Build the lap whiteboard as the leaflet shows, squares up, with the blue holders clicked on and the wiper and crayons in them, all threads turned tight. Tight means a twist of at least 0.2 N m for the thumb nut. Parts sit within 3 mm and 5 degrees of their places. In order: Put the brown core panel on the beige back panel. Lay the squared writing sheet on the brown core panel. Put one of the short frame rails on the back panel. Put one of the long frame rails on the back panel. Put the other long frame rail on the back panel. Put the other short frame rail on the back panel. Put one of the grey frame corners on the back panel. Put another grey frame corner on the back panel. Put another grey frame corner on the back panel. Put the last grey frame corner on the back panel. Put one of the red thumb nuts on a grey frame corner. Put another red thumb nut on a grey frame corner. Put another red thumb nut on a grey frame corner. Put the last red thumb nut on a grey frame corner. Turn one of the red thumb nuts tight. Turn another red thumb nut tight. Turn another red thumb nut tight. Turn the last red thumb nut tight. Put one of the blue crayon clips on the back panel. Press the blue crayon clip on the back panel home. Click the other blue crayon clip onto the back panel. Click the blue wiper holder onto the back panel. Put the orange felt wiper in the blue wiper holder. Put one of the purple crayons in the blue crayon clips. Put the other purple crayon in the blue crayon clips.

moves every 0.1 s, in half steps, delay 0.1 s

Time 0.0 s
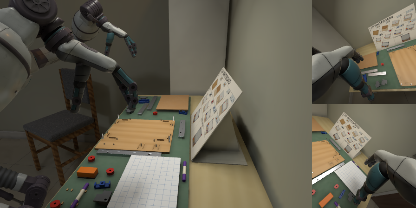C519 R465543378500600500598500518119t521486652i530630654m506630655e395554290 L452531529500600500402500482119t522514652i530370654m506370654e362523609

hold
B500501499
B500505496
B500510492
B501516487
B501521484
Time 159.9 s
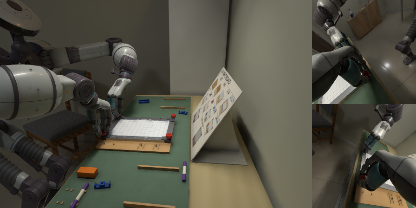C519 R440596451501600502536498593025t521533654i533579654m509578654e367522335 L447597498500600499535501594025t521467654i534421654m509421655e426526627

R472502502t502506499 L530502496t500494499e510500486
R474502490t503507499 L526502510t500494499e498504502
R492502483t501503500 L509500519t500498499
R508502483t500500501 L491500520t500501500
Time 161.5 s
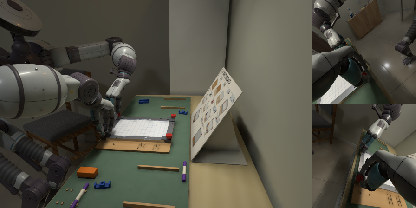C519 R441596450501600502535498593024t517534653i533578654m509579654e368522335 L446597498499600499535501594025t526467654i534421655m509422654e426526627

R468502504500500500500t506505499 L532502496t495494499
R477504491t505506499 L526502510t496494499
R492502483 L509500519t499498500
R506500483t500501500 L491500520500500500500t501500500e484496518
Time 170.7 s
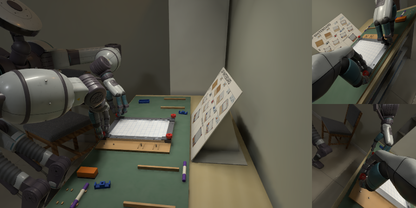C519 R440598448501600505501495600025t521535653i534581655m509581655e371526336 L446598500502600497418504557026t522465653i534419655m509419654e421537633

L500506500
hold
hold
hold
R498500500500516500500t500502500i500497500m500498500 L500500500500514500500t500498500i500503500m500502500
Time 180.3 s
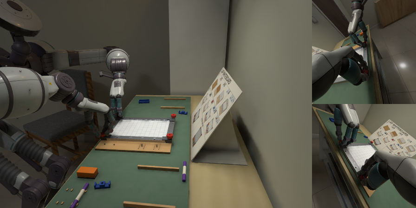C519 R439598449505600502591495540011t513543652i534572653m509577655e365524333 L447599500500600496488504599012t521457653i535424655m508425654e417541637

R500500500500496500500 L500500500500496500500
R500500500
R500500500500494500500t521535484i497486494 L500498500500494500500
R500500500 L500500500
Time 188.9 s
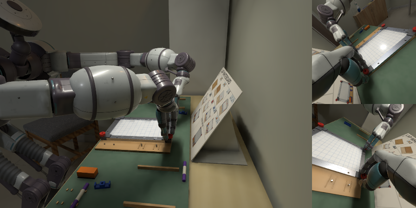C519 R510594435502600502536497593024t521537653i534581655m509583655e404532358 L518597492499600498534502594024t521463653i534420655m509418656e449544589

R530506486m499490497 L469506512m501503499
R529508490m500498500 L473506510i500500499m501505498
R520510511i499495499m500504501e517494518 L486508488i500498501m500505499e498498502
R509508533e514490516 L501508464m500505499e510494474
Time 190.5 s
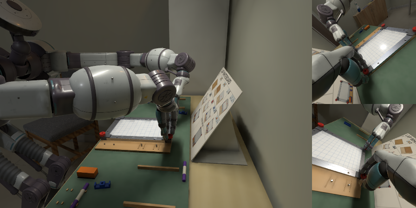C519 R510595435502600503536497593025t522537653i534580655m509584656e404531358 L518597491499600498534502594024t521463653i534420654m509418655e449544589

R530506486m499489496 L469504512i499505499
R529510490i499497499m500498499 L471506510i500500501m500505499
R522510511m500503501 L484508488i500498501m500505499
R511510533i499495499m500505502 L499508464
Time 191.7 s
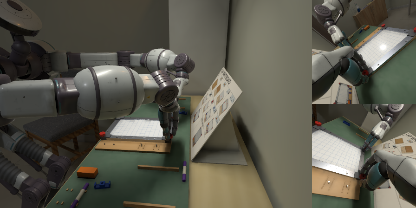C519 R510595437502600502537498593022t521537653i534579654m509579655e405531359 L518598489499600499534501594021t520462653i533421655m509421655e449544587

R502502502
R505500509 L499500494
R505500518 L498500486
R493500519 L509500480
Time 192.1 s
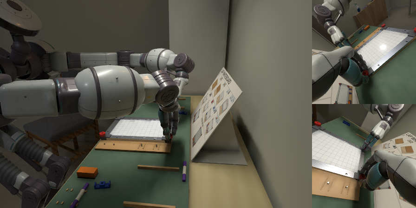C519 R511595439502600502537498593023t521536653i533579654m510579655e406531360 L518598488499600499534501594023t521465654i533421655m509421655e449544587

R478500515t500501500 L522500483
R470502500 L528502496t500496499e509496475
R473502484t501503499e477494477 L526502510e504494487
R489500477t500501500 L509500519500500498500
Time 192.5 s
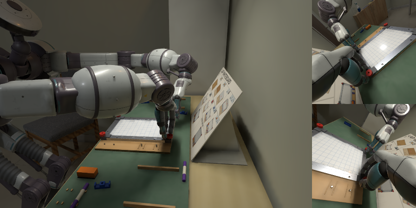C519 R506596439502600502537498593022t521537653i533579654m510581655e403531357 L522598487498600499534501594021t522463653i533421655m509421655e451543582

R507498479m499498499 L491500520t499500500
R519502479 L480500519
R525502478m499492498 L476504519
R530504482m499490497 L474504516i500505499
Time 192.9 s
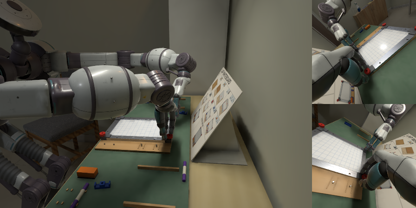C519 R508595436502600502536497593025t521537653i533579654m509586656e403532357 L519597491500600499534501594023t521463653i534417655m509421655e449544588

R531506488m499489497 L471506510i500506499
R531506488m499491497 L469506510
R529508490i499497500m500499500e517500518 L473506510i501500500m501504499e491494525
R520508509i499496500m500503501e512494514 L487506492i500498500
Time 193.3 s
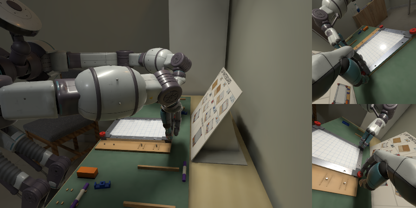C519 R514594434501600503536497593020t521537653i534581655m508575653e406533360 L514597492500600499534501594022t521463653i534423654m509419655e447544593

R506508529e514494514 L502506471m500504499
R488508532e500492502 L518504469m500503499
R473502520 L530500482m499500500
R465496513i500501500 L532496485t498499500m500499500
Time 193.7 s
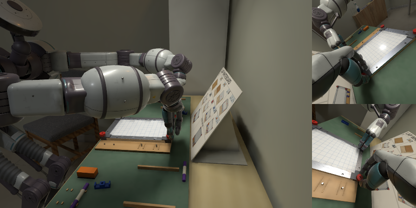C519 R513595439502600502537498593021t519536654i533577655m509578654e407531361 L516598488499600499534501594023t524465654i534421654m509423654e449543588

R464500515t503501500m501501500 L532500485
R470504500 L532502496t497496499
R475506483t503502499 L526504510t497496499
R490502475t501501500 L509502519t499498499
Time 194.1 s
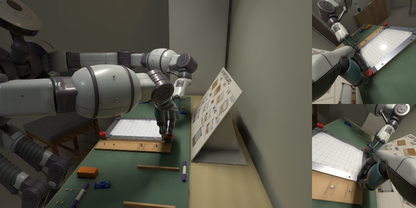C519 R506596439502600501537498593022t522537653i533578655m510580655e402531357 L522598487499600499534501594021t521463653i534421654m509421654e451544582

R505498479t499500500e500502498 L491500520t501500500
R519502479t499500500m499495499e505500505 L480500519t501501500
R527504480m498492498e514502512 L476502519i500504499
R530504482m498490498e512502512 L474502516i500506499
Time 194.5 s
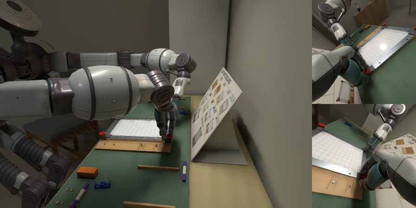C519 R509595436502600502536497593024t521537653i533578655m510586656e403531357 L519597491500600499534501594023t521463653i534417655m509421654e449544587

R530508486m499489497e516504516 L471506510i500506499
R532506485m500491498 L469506512
R529508490m500499499 L473506510i500499500m500504499
R520510511i499496499m500503501 L489506492
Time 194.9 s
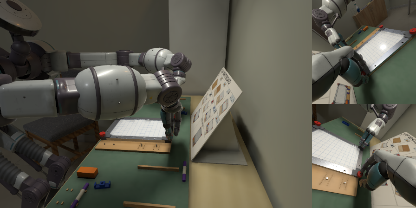C519 R514594434502600503536497593020t521537653i534581655m509574653e406532360 L513597492500600498534501594022t521463653i534423654m509419654e447544593

R506510531i499496499 L502506471m500504499e511494476
R488508532m500503501 L518506469m500502500
R474500518 L530500482m500500501
R465496513t501500500i500501500e479488481 L532498485
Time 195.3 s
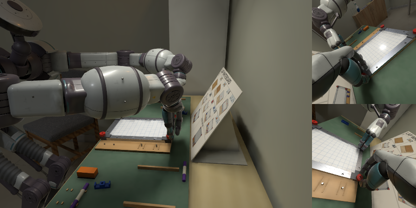C519 R512596439502600502537498593021t519536653i533578654m509579655e407532361 L516598488499600499534501594023t524465653i534421654m509422654e449543588

R466500515e484490484 L532500485m500499500
R470504500t504502500e479492481 L532504496t496497500
R475506483 L526504510t497496500
R491500477t501501500 L509500519t499498500
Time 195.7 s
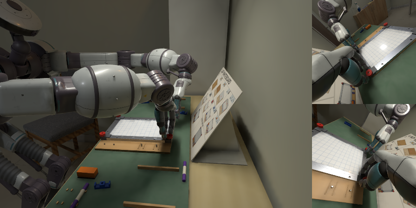C519 R506596439502600502537498593022t522537653i533579654m509581655e403530357 L522598487499600499534501594021t521463653i534421654m509422654e451543582

R505498479t499500500 L491498520t500500499
R519500479m500494498 L480500519t501501500i500501500
R527504478m500492497 L476504519
R530506482m500490497 L474506516i500505499
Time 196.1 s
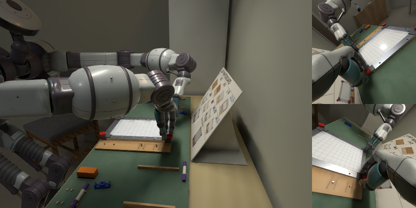C519 R509595436502600502536497593024t521537653i533579654m509585656e403531357 L519597491499600499534501594023t521463653i534418655m509421654e449544587

R530506486m500489497 L471506510
R530506486m499491497 L469506510
R527508490m500499500 L473506510i500500501e491498525
R520508511i499496500m500503501e516496516 L487506492i500499501m500504500e499498504
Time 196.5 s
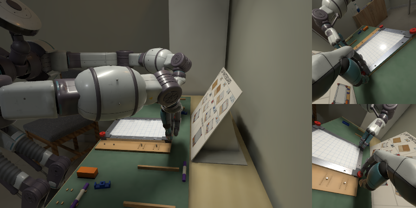C519 R514594434502600503537497593021t521537653i534582655m509575653e406533360 L514597492500600498534501594022t521463653i534422654m509419655e447544593

R508508531i499495500m500504502e514490514 L502506471e509498479
R488506532i500498500m500503501e502490502 L518504469m500502500e513500464
R474502516i500500499e488494488 L528502484m500499500e513496466
R475498495t501500500i500501500e486496484 L522498501
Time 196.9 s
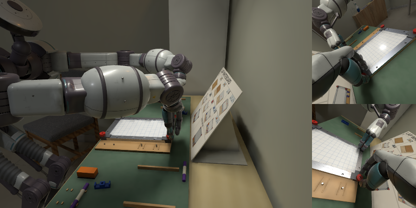C519 R512595439502600502537498593021t520536653i533577654m509579655e407531361 L516598488499600499534501594022t524465654i534422655m509422654e449543588

R484502486e484500484 L514500510t496498499
Rt502501500 L508502511
R499502494 L503502506
Lt501500500
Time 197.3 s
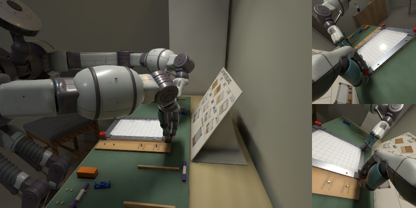C519 R510596437502600502537498593022t521537653i533579655m509579655e405531359 L518598490499600499534501594021t521463653i534422655m509421655e449543588

hold
R500502502 L500500498
R503500510i500499499 L497500490
R505500518 L496500484
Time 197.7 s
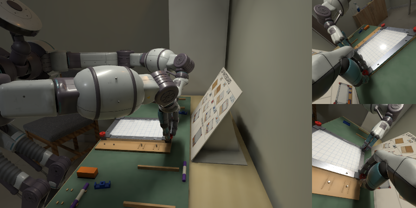C519 R510596437502600502537498593021t522537653i533579655m509579655e405531359 L518598489499600499534501594021t522463653i534421655m509421655e449543588

R493500521 L507500481
R478500517i500501500 L522500483
R470500500 L528502496t498497500
R473502482 L526502510t498496500
